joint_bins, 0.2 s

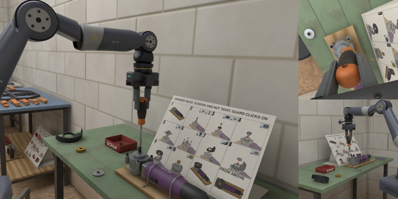R joints -15 39 49 0 91 88, 585 144 247, 1 -1 -100, 95 31 1, 31. Torso joints 453. Camera 348 -617 411, 32 93 -17, 95 -32 6

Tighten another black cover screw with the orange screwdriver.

128 128 128 128 127 219 0 128
